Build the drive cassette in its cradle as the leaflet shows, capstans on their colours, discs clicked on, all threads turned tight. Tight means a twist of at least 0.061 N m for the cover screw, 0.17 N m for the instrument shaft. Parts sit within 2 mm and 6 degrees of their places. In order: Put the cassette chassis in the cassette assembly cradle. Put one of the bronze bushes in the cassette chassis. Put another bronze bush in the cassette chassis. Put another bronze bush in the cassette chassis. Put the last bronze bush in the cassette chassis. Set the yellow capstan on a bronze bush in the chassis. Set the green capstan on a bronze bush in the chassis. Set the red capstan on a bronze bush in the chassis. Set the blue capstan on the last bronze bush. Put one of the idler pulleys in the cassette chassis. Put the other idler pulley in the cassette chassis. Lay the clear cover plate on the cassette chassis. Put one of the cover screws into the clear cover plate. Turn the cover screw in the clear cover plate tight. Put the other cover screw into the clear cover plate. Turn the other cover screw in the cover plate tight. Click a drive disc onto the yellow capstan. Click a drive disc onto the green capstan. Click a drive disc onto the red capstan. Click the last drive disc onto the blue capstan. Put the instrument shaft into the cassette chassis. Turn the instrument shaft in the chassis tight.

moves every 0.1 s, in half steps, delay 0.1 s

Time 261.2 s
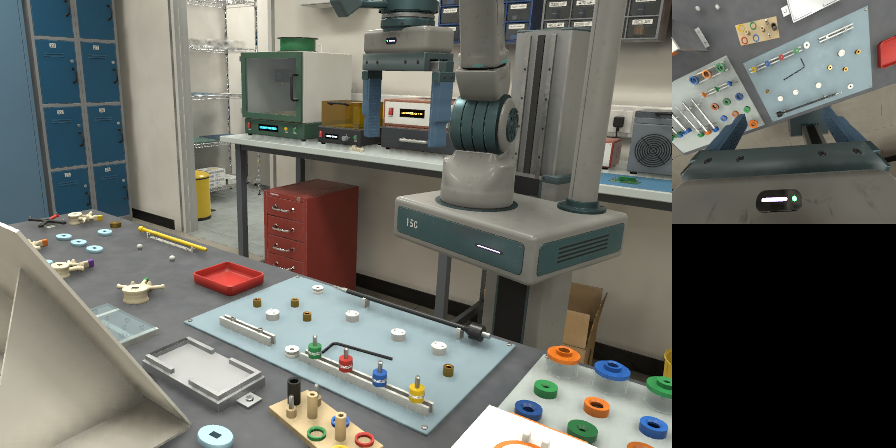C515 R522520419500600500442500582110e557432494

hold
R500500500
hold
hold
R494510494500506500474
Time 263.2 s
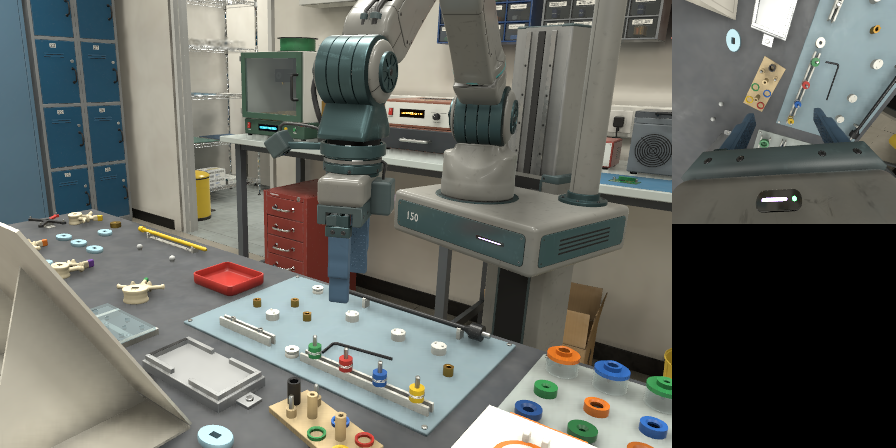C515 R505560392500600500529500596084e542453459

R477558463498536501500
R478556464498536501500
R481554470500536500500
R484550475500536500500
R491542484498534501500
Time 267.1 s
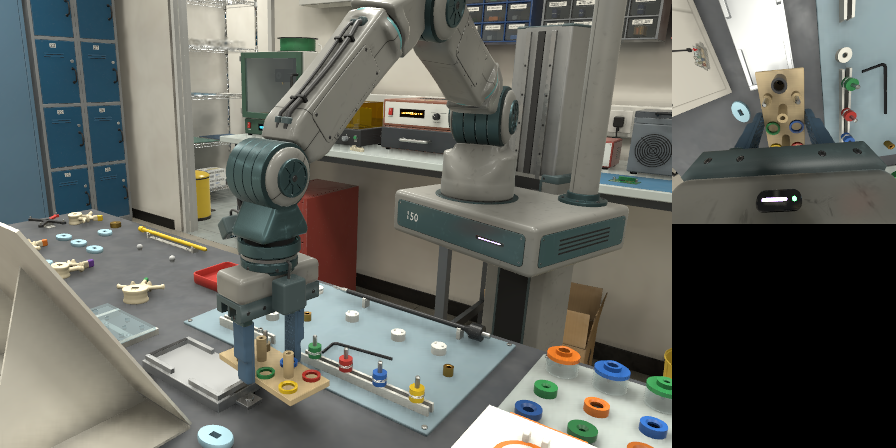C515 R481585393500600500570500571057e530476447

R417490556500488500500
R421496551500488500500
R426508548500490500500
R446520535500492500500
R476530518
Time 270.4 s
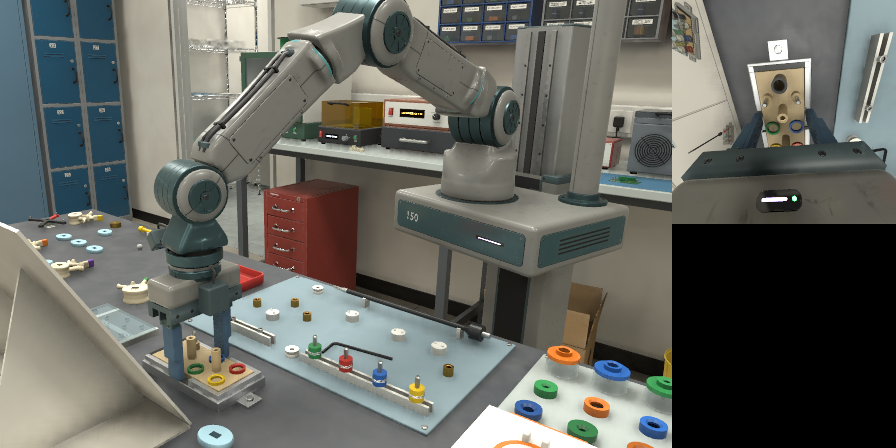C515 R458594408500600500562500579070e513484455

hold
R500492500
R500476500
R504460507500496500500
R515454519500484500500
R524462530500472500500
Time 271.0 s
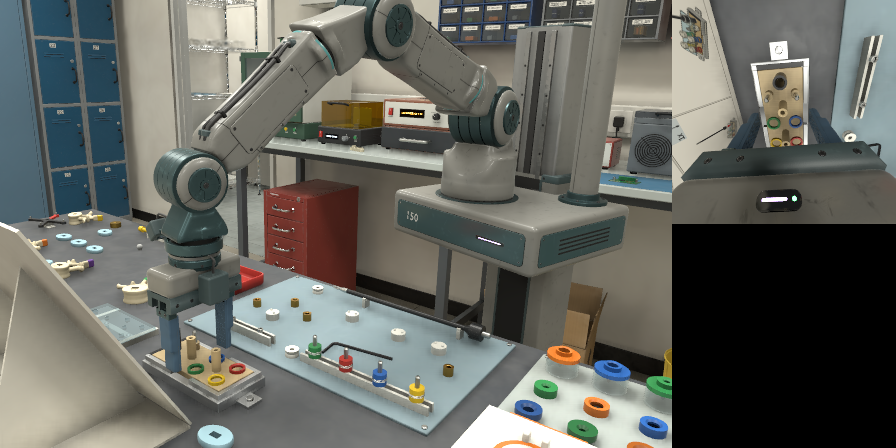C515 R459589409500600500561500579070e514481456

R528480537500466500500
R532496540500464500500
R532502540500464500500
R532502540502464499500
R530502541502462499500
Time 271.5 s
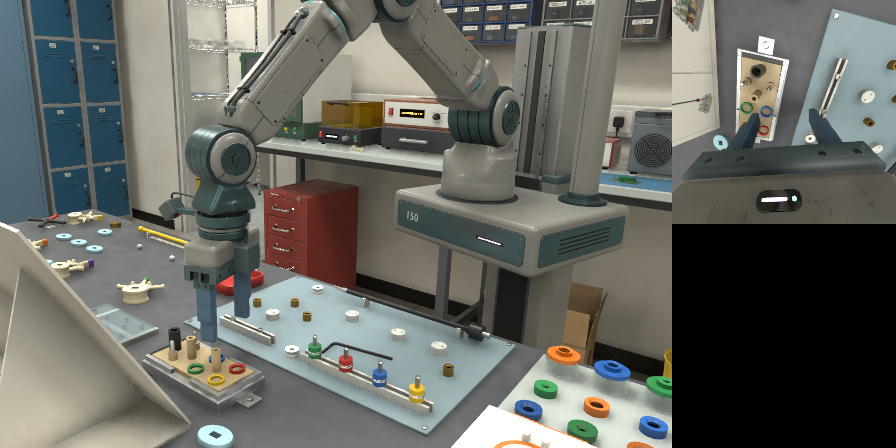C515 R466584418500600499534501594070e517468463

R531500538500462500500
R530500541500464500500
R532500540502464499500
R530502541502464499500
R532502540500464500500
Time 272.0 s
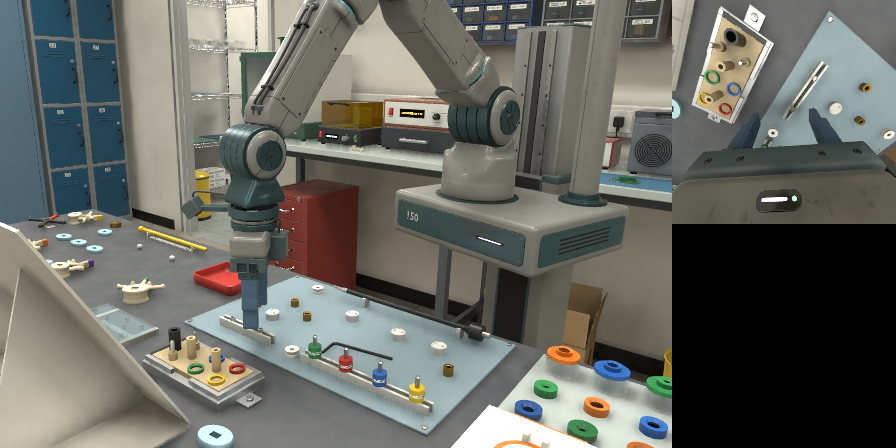C515 R475585429500600500499500600070e517460470

R532500540500464500500
R531500538500464500500
R530502541500464500500
R530502541502464499500
R532500540502464499500
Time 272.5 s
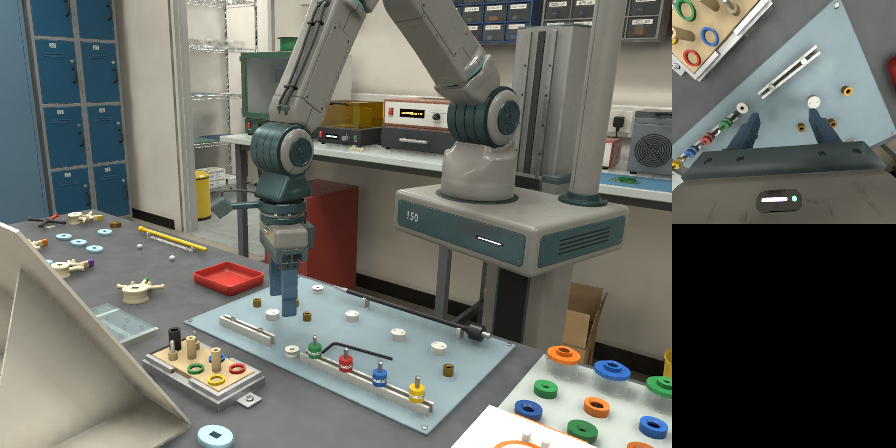C515 R483585440500600499464500593070e518454477

R530502536500464500500
R523504533500464500500
R517508522500464500500
R509512511500464500500
R504514502500468500500
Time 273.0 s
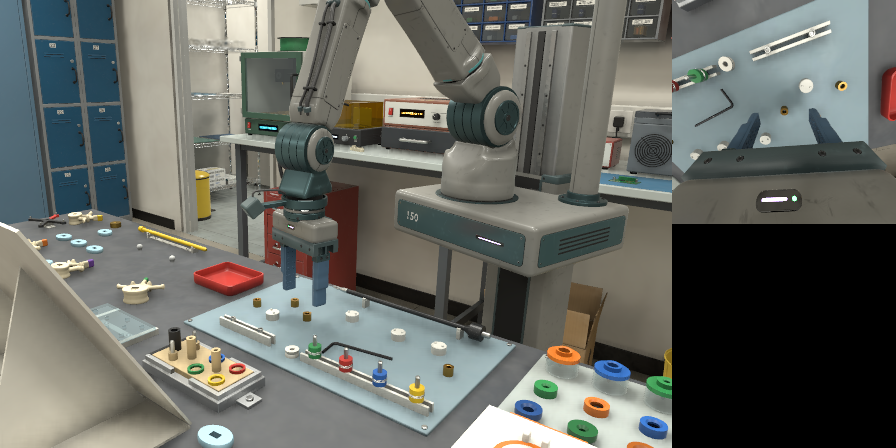C515 R490586449500600500434500575070e518451483

R500512500502478499500
R498506501502486499500
R500502500500494500500
hold
hold
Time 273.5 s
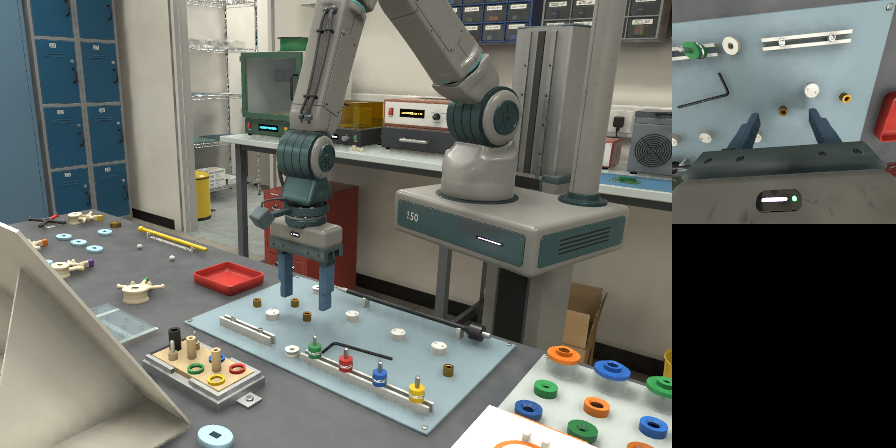C515 R491588449500600500421500562070e516452483

hold
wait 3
R500506500500500500460
R500514500500500500460
R500516500500500500470
R499516498
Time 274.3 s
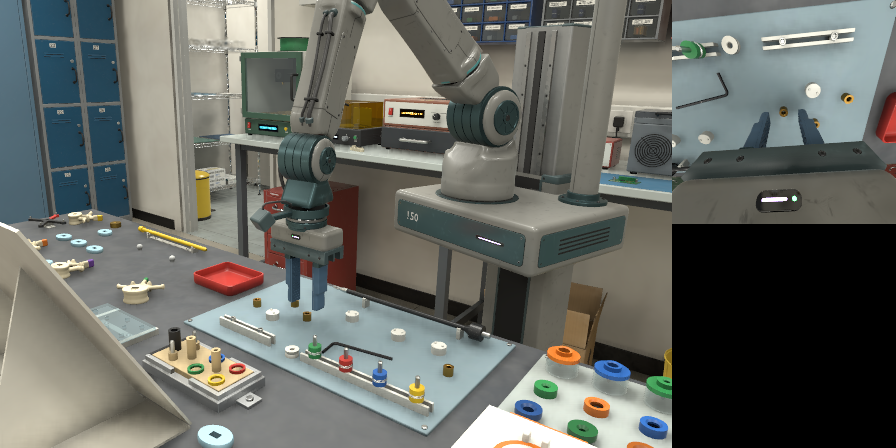C515 R491590449500600500421500562030e515453483

R500516500
R500516500
R500516500
R500514500
R500508500
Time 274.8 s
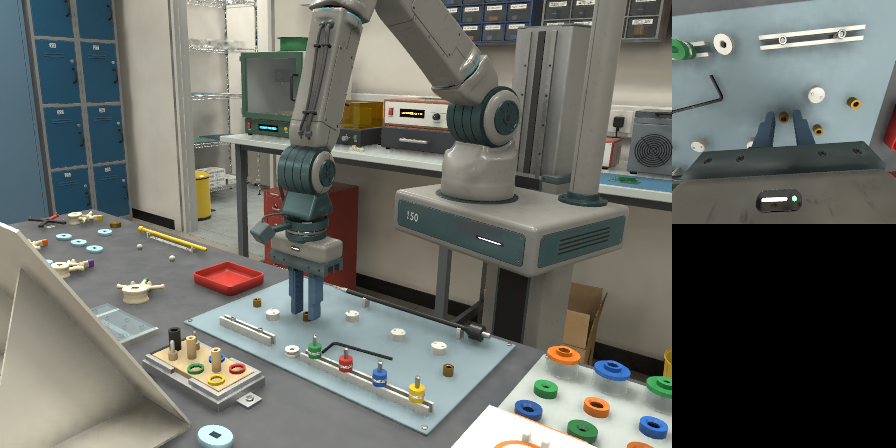C515 R491594449500600500421500562026e513456480

hold
hold
hold
hold
R500500500500500500474
hold
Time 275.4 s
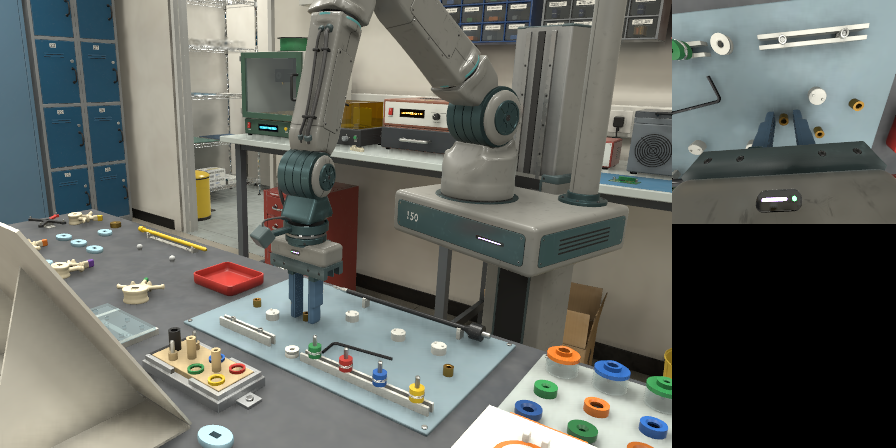C515 R491595449500600500421500562023e513457480

hold
hold
R500490500
R500472500
R495458487
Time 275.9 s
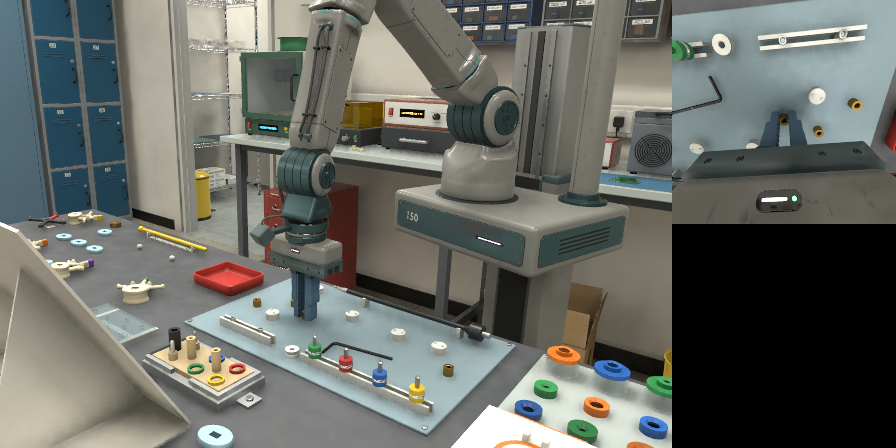C515 R491594449500600500421500562012e513456480

R483452461
R469460437
R461476419
R460488412e483534470
R459490411e482540469
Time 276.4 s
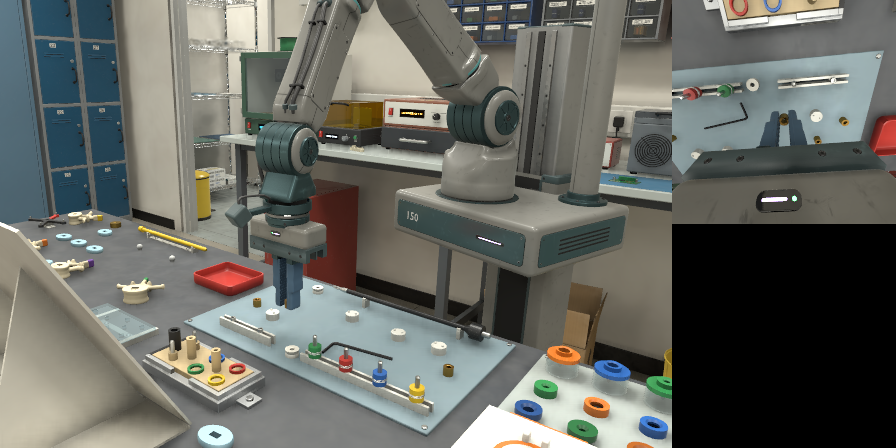C515 R484584434500600500421500562012e515455480

R457490412
R460490412
R460490412
R457490412
R460498417
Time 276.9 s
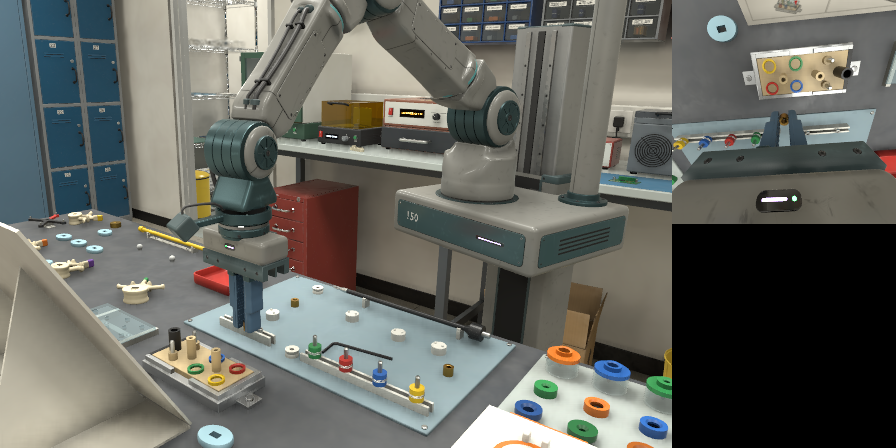C515 R472582410500600500421500562012e511468470

R468516426
R476530449
R489536476
R495526496
R500512500
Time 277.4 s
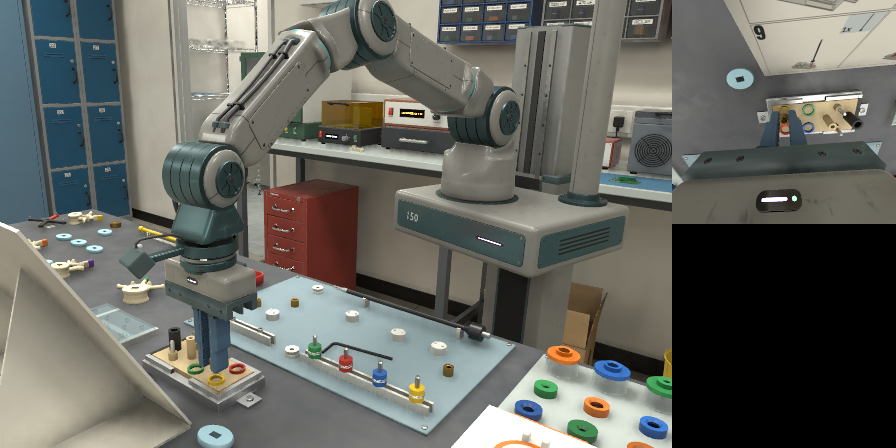C515 R466587396500600500421500562012e508485460

hold
hold
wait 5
R501502502
R501506502
R500508500
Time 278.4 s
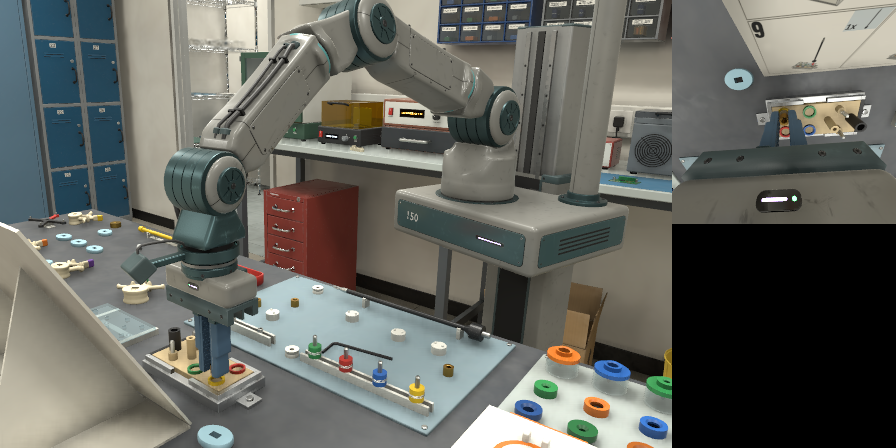C515 R466589396500600500421500562012e508485459

R500508500
R500508500
R500508500
R500508500
R500508500
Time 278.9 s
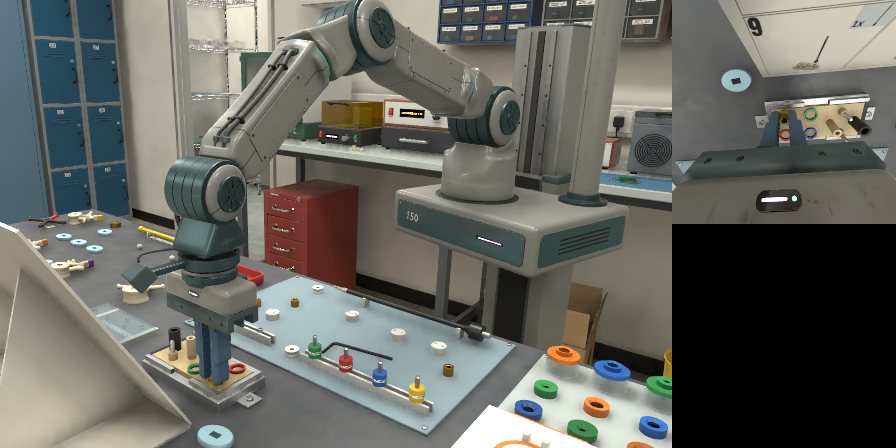C515 R466591396500600500421500562012e508487459

hold
hold
R500500500
hold
hold
hold
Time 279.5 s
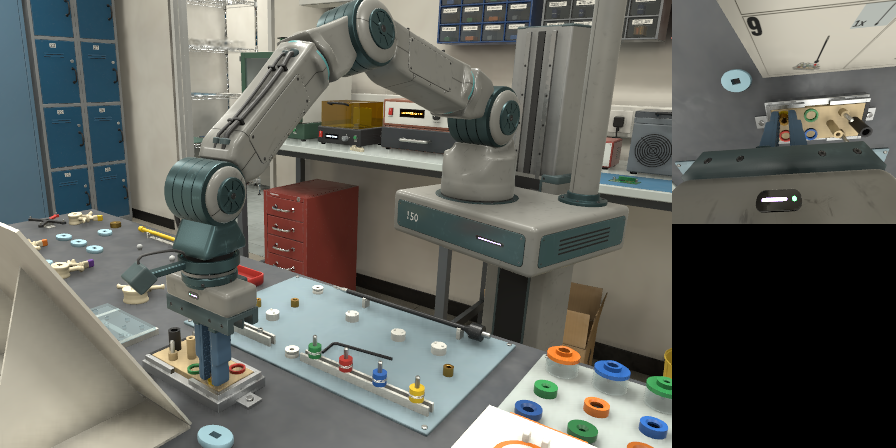C515 R466591396500600500421500562012e508487459

R500500500500500500514
hold
hold
hold
R500492500
R500474500
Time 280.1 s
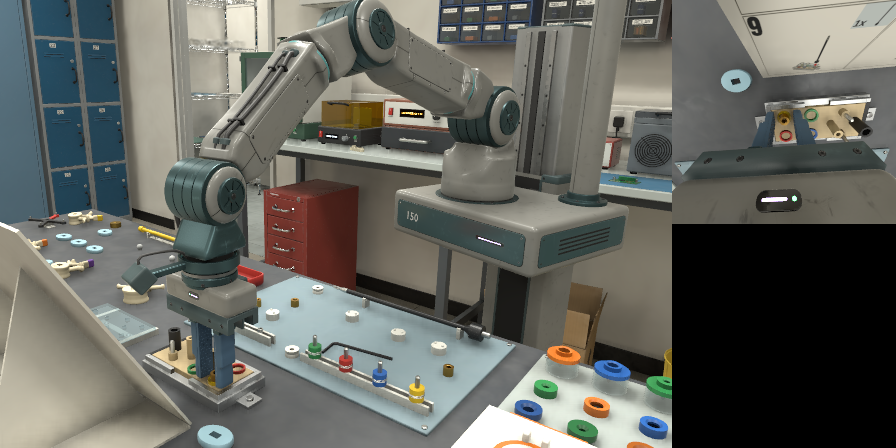C515 R466591396500600500421500562026e508487459

R501452506
R502428520
R500430541
R501466575
R503502599
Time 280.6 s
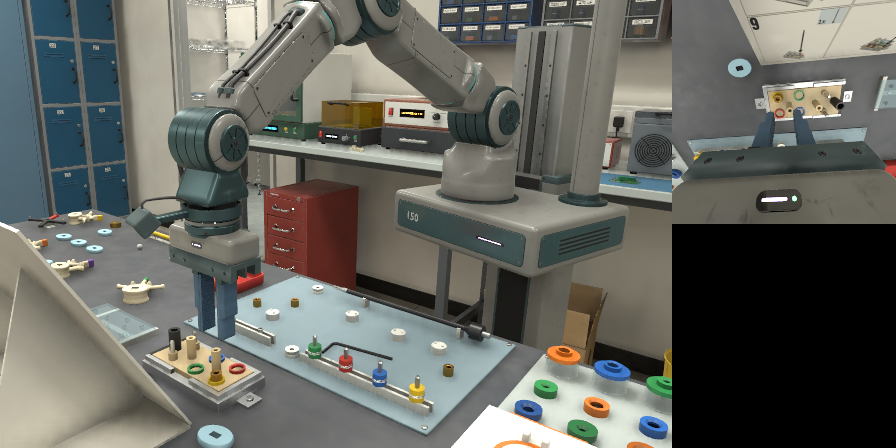C515 R466577403500600500421500562026e510476464

R504514608
R505516610
R505518610
R504518608
R504518608
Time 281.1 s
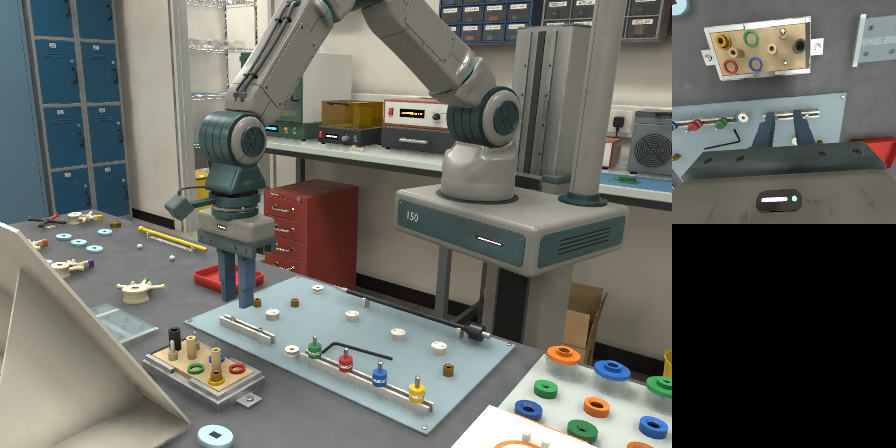C515 R467581432500600500421500562026e509462479

R505518607
R503518604
R503518590
R503520563
R501516534
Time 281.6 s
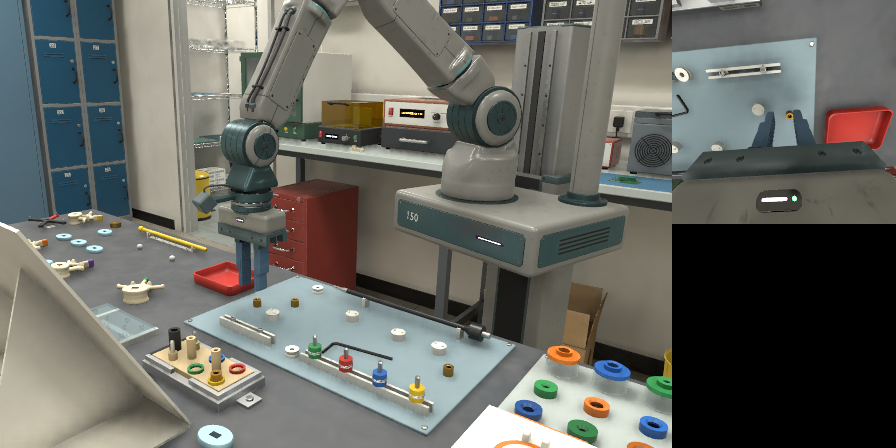C515 R469586459500600500421500562026e507456493

R501510513
hold
hold
hold
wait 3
R500514500
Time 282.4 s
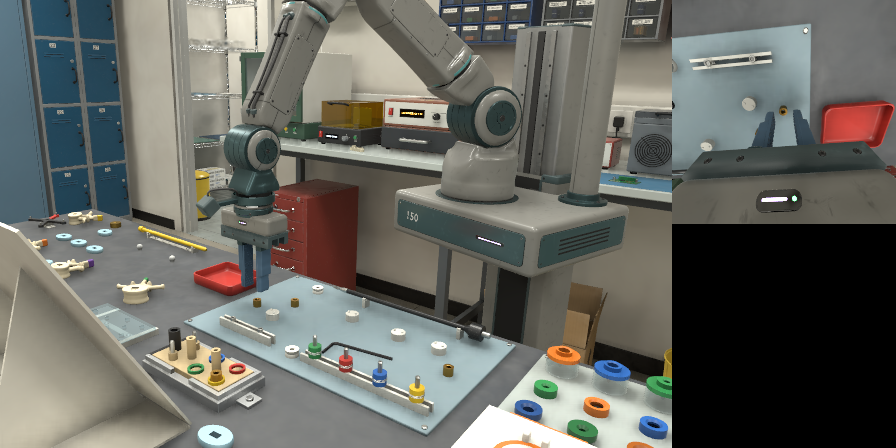C515 R469588462500600500421500562026e506456495

R500528500
R502534499
R501530497
R502518499
hold
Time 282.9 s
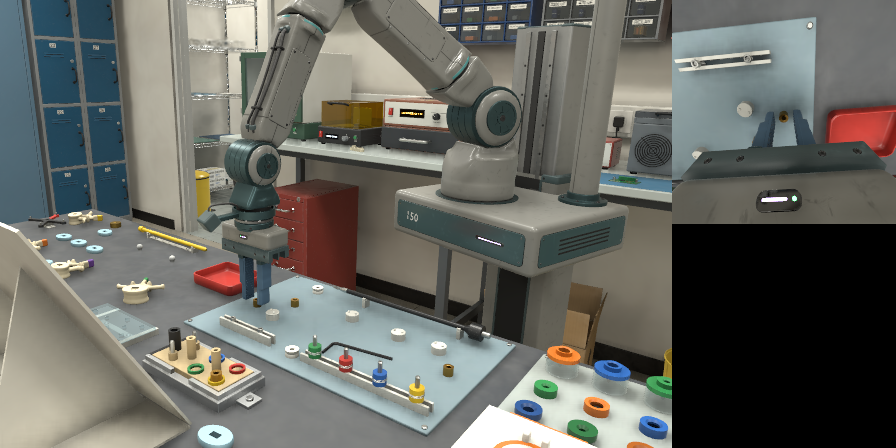C515 R469594462500600500421500562026e503460492

hold
hold
hold
R500500500500500500474
hold
hold
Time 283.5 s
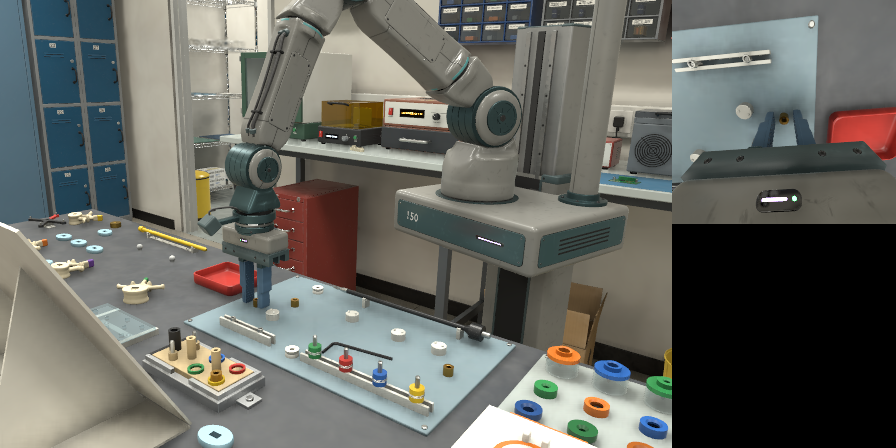C515 R469595462500600500421500562021e503461492

hold
R500490500
R500472500
R496458484
R492454457
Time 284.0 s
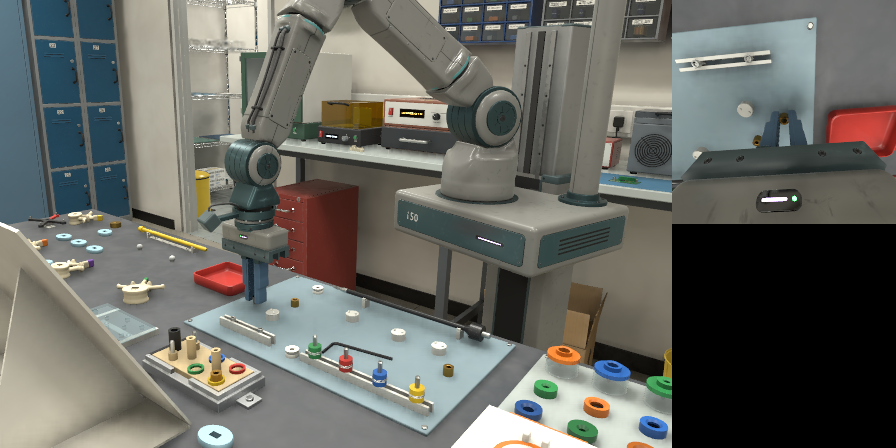C515 R469592462500600500421500562012e504459493

R487462429
R485478412
R483488404
R482492402
R483492401e493538456
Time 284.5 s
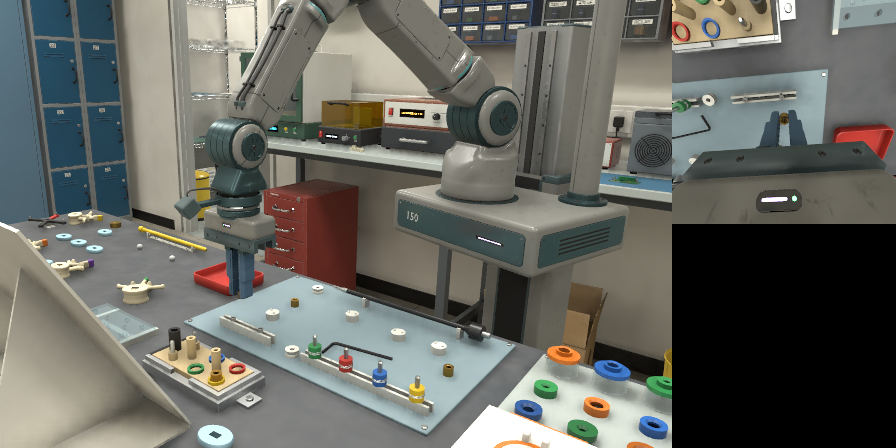C515 R465584443500600500421500562012e507460485

R483492401
R483490404
R483490404
R482498407
R483510413
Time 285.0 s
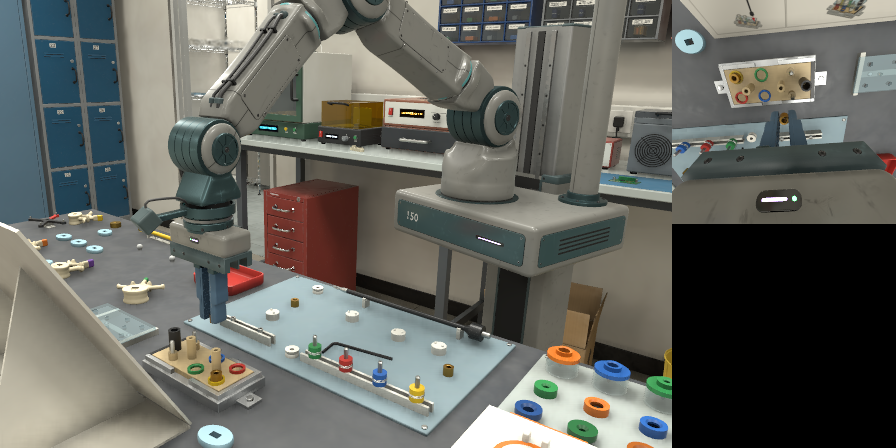C515 R460581416500600500421500562012e506472472

R490522437
R495530471
R497526495
R498514501
hold
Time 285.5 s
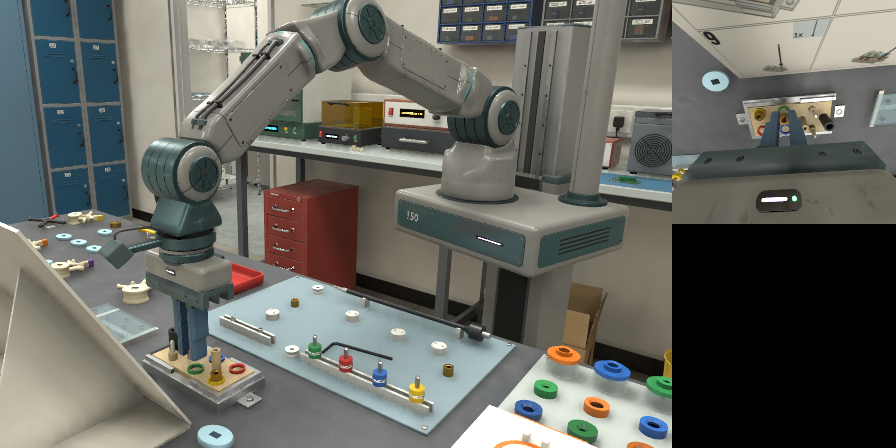C515 R458587402500600500421500562012e505485463

hold
R500498500
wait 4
R502502499
R503506501
R501510502
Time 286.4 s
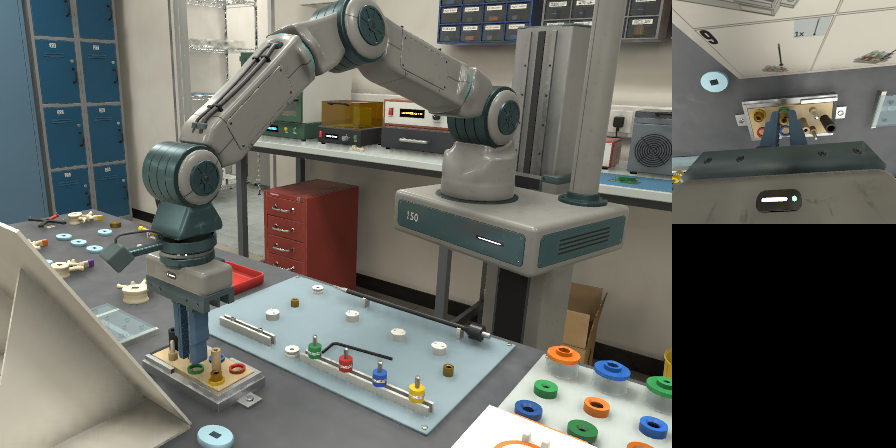C515 R458588402500600500421500562012e505486463

R500510500
R500508500
R500508500
R500510500
R500508500
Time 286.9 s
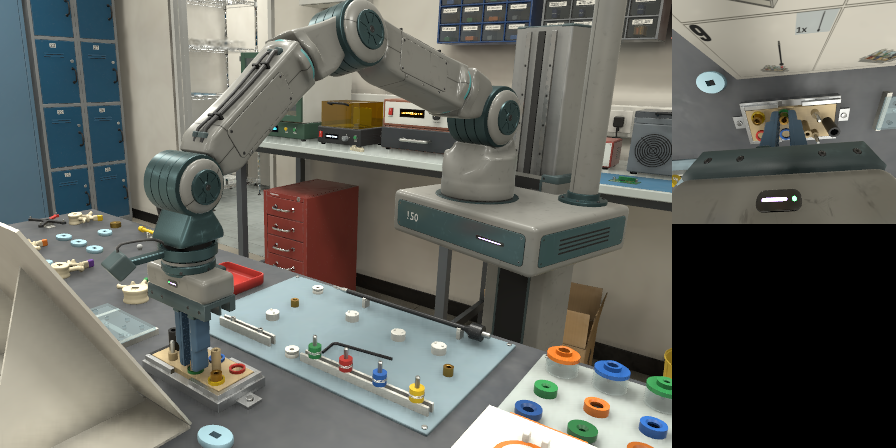C515 R458591402500600500421500562012e505487463

R500504500
hold
hold
R500502500500500500514
hold
hold
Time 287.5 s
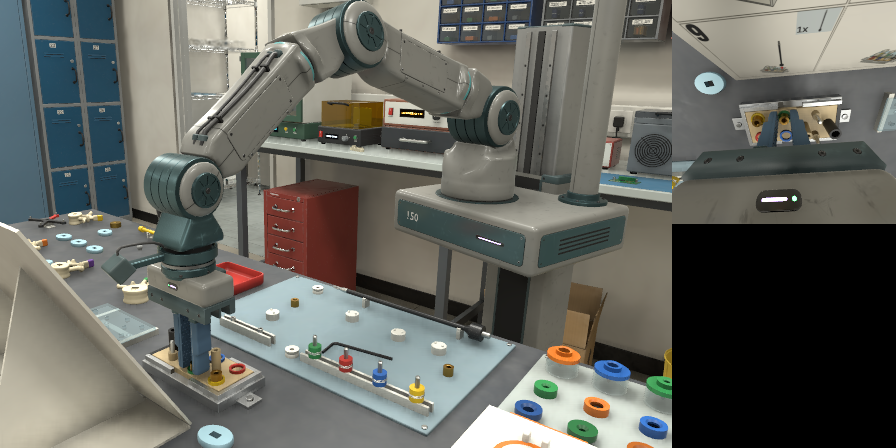C515 R458591402500600500421500562026e504488462

hold
R500488500
R500466500
R504444511
R510428526
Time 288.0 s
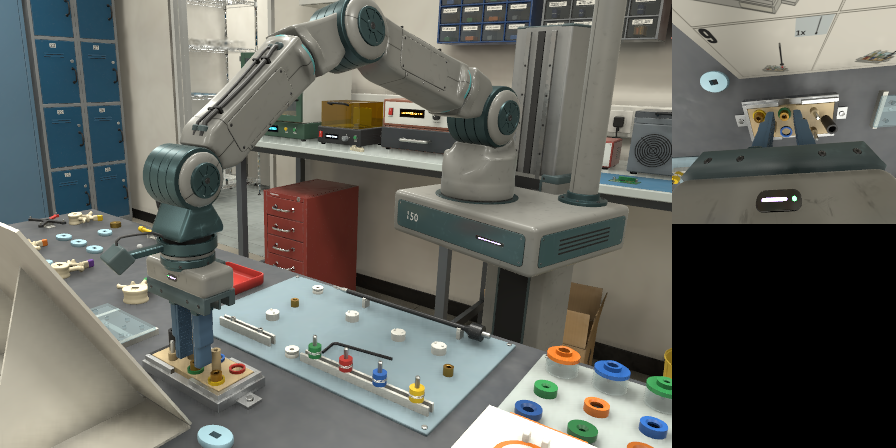C515 R458587402500600500421500562026e505486463

R522442552
R535478579
R542508595
R544516599
R544516599
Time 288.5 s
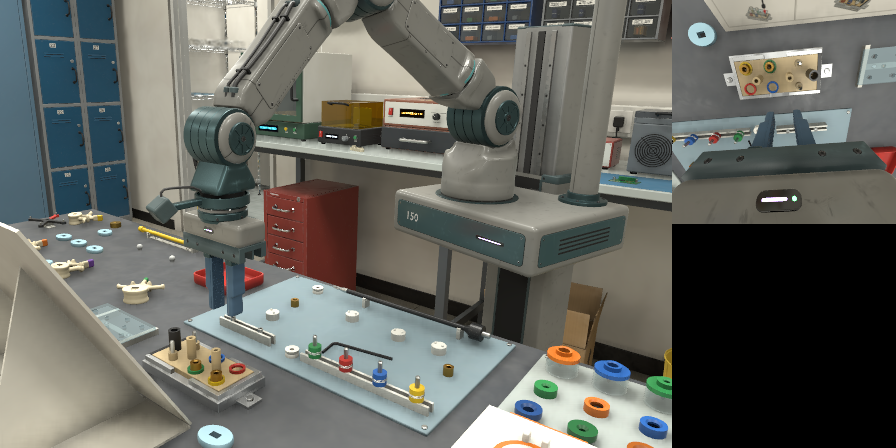C515 R467579421500600500421500562026e509466474

R544514599
R544516599
R544516599
R543516597
R542516595
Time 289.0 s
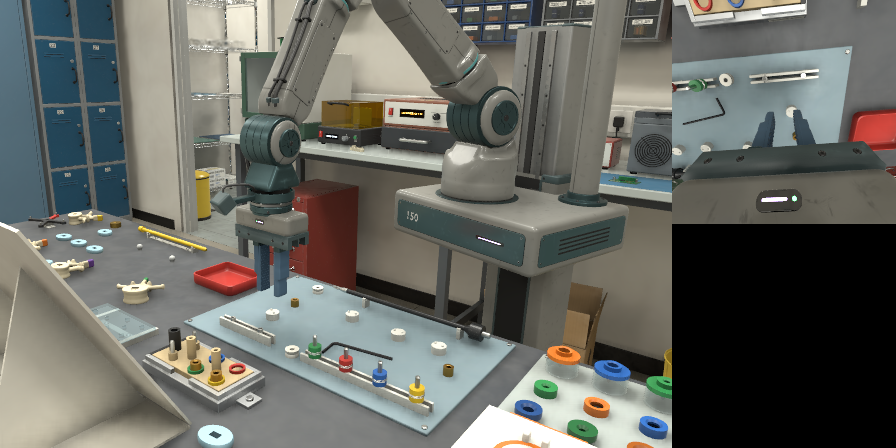C515 R479583448500600500421500562026e513454486

R535518579
R522518552
R513516527
hold
hold
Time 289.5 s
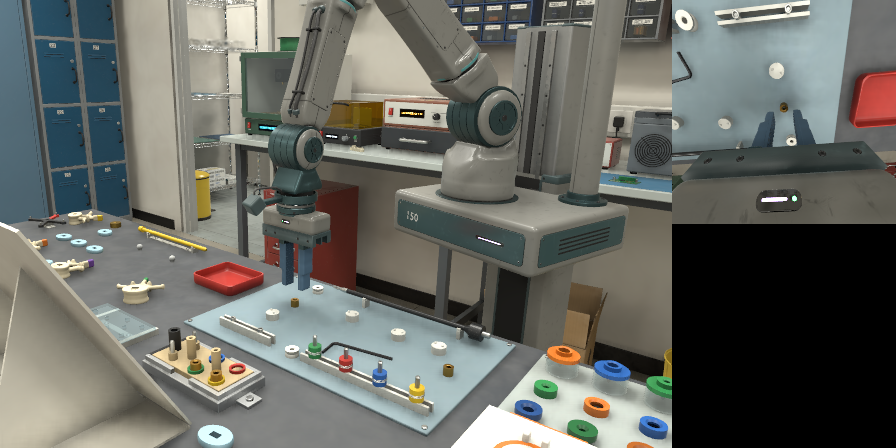C515 R486588464500600500421500562026e514450492

hold
hold
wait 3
R498516501
R498530501
R500534500
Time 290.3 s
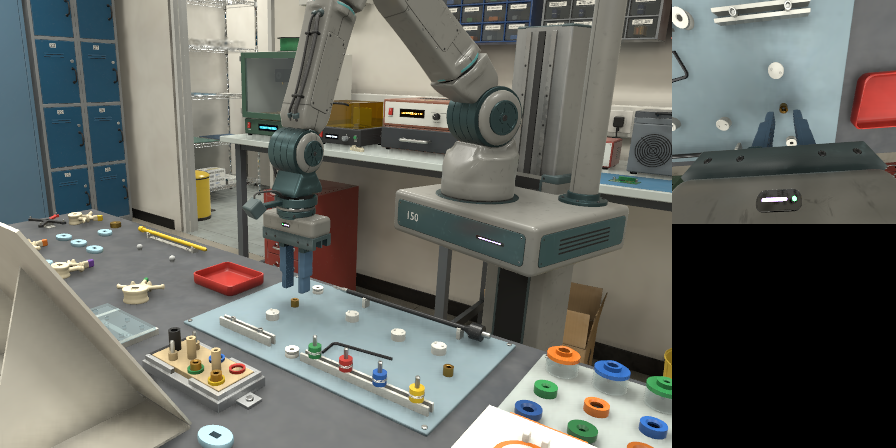C515 R486590464500600500421500562026e513451491

R500530500
R500518500
hold
hold
hold
hold
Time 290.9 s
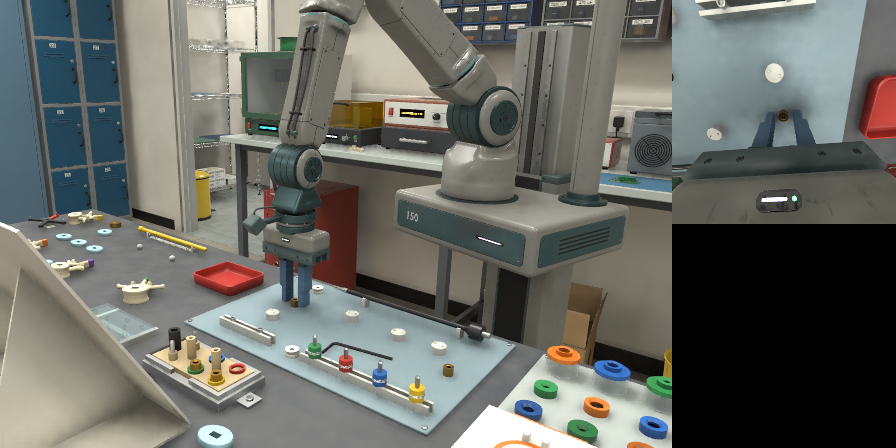C515 R486595463500600500421500562026e510455488

R500500500500500500474
hold
hold
hold
R501490502
R501472502
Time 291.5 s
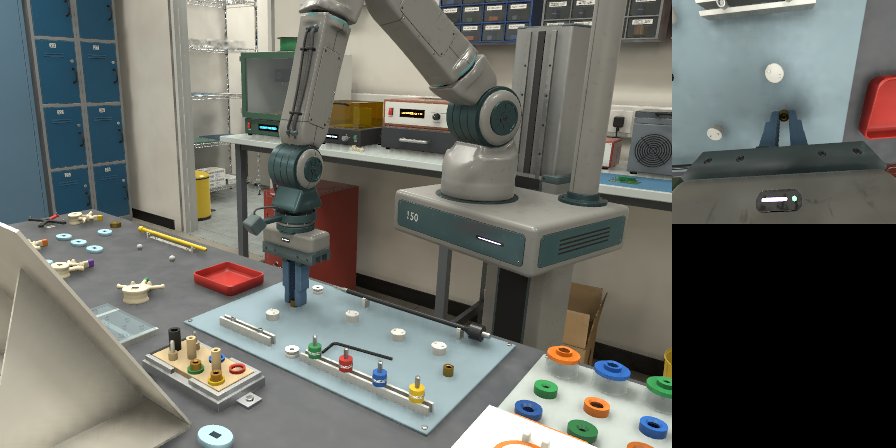C515 R486595463500600500421500562013e510455488

R496458484
R489454456e516484505
R485464428e509498488
R480480412
R478490404
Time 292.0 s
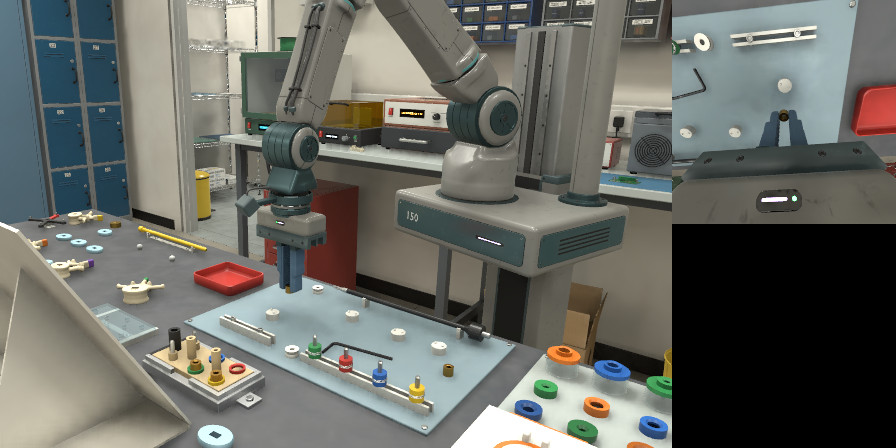C515 R484585455500600500421500562013e514451489

R477494403
R478494404
R478494404
R477494403
R479494402
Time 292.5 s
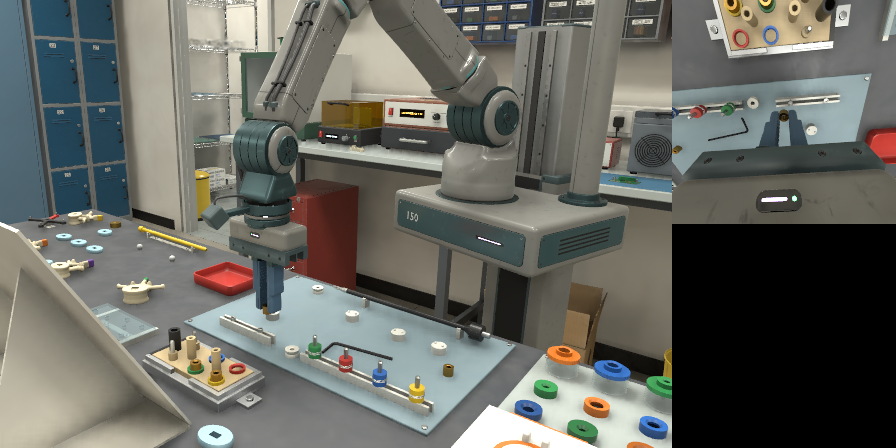C515 R478583429500600500421500562013e512460477

R480496408
R480504412
R484516435
R491528468
R497524490
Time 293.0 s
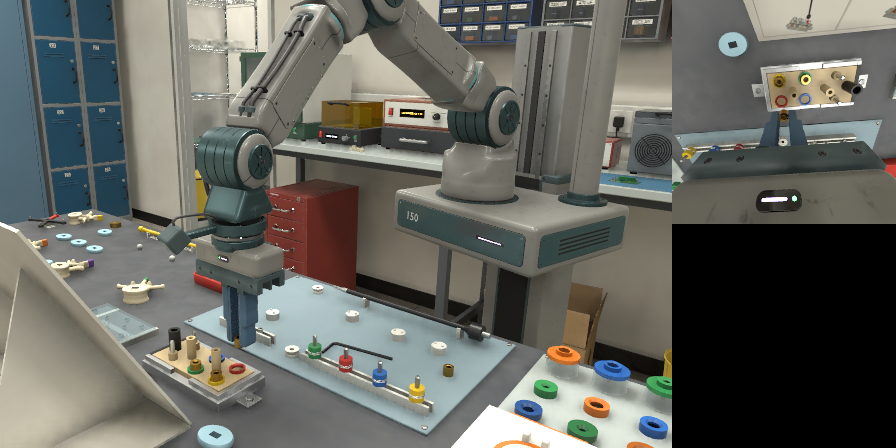C515 R472584405500600500421500562013e511473464

hold
R500502500
hold
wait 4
R501500502
R501502502
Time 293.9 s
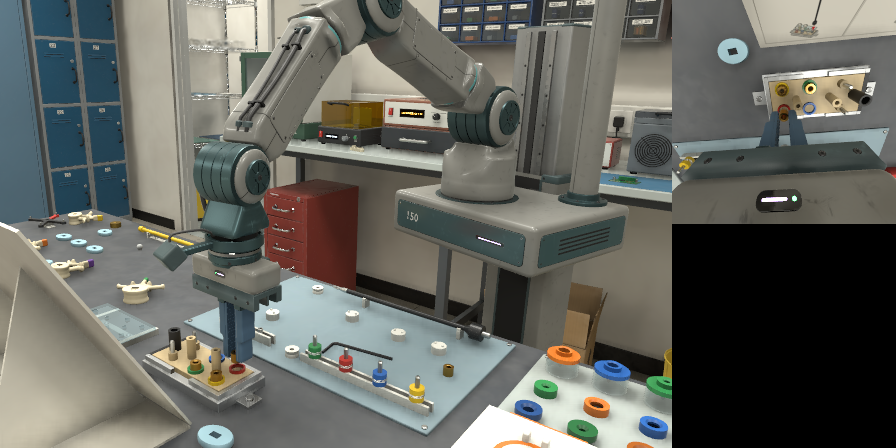C515 R472587404500600500421500562013e510476463

R499506503
R499508503
R500510500
R500510500
R500510500
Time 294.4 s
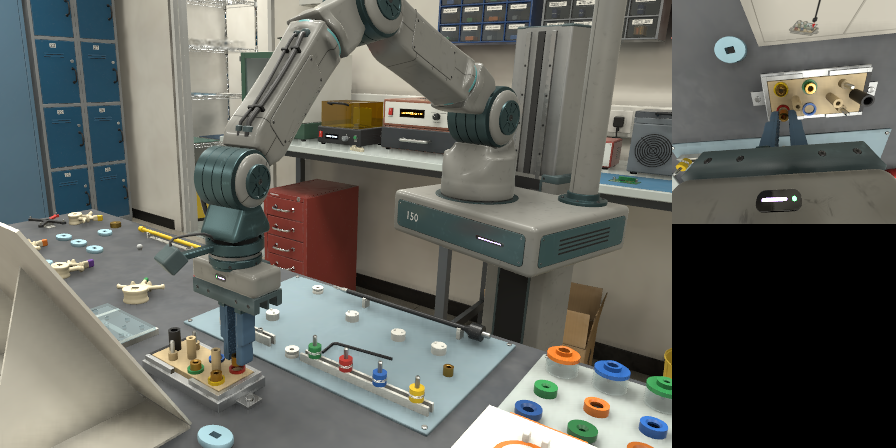C515 R472589404500600500421500562013e510477463

R500510500
R500508500
R500504500
hold
hold
R500502500500500500513
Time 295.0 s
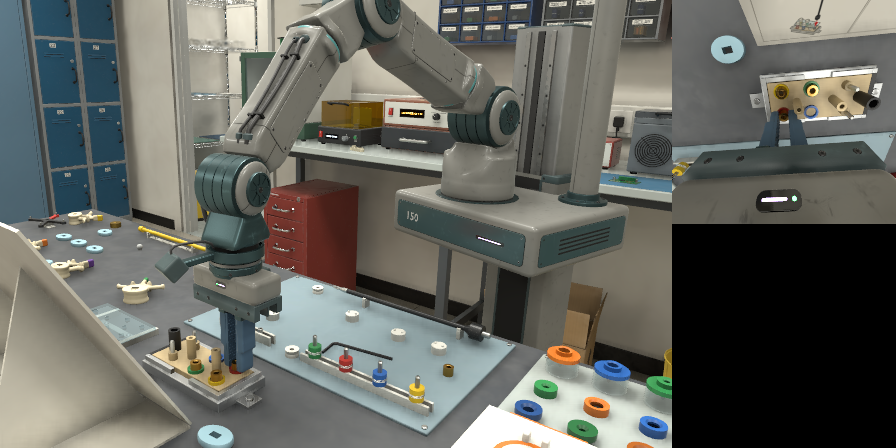C515 R472591404500600500421500562013e510478462

hold
hold
hold
R503488501
R505472502
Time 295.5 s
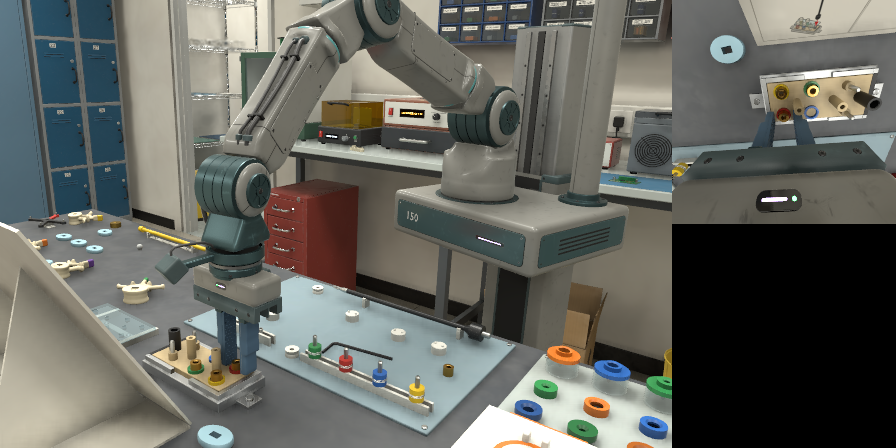C515 R472591404500600500421500562026e510478462

R530464504
R564470508
R589480507
R602490509
R604494510
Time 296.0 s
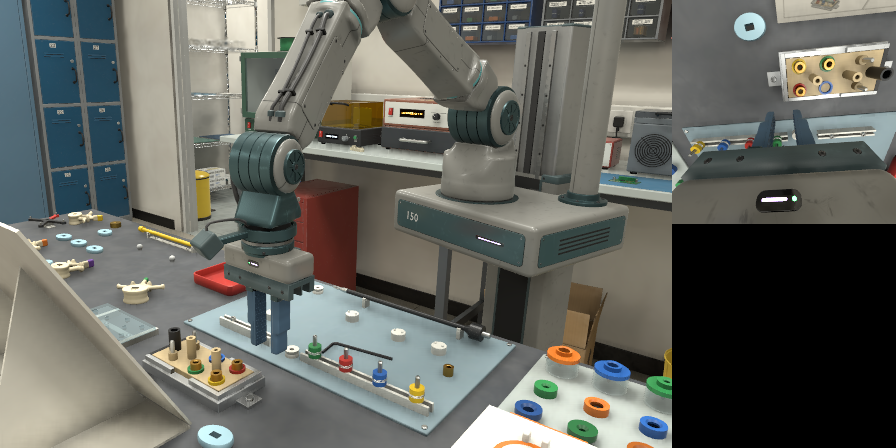C515 R484584405500600500421500562026e517468463

R604496510
R604496510
R604496510
R604496510
R605496512
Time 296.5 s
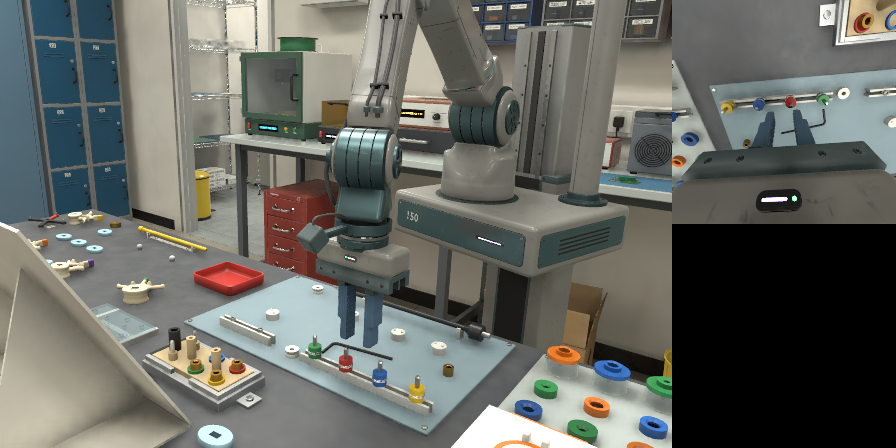C515 R513583408500600500421500562026e531457462

R603498511e547478494
R597506509
R575516506
R540528502
R513526502
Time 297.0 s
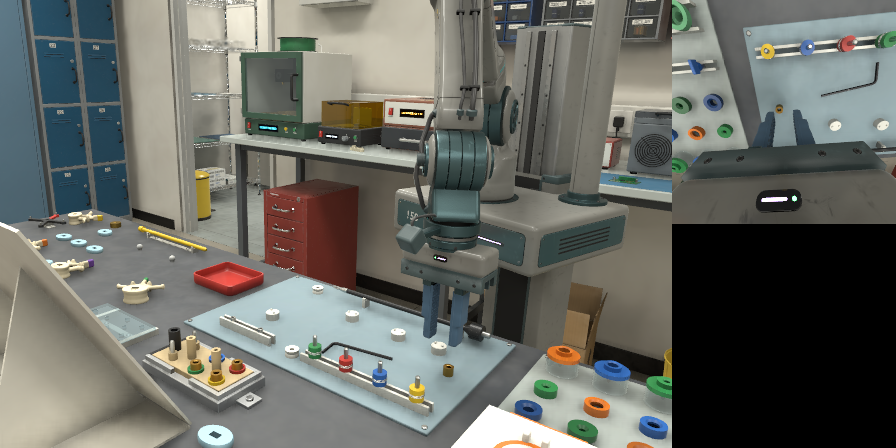C515 R539584410499600500421500562026e545452459

R501514502
hold
R500500500
hold
hold
hold
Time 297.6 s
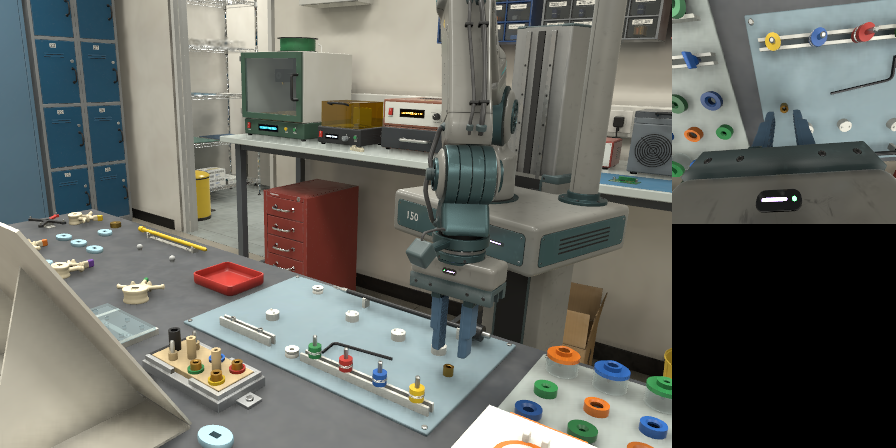C515 R541588411500600500421500562026e545454456

hold
R500514500
R499528503
R499534503
R501530502
R501518502
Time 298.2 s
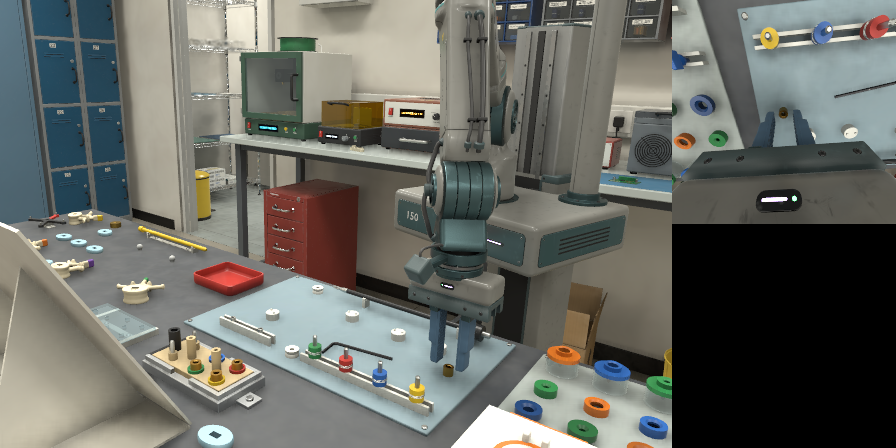C515 R541593411500600500421500562026e545457454

hold
hold
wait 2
R500500500500500500474
hold
hold
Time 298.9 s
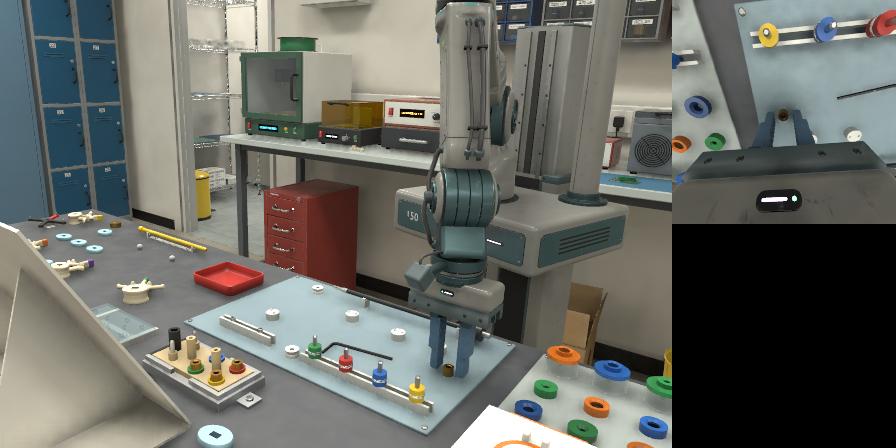C515 R541595411500600500421500562021e545458452

hold
R501488502
R501468502
R482452501
R452448500
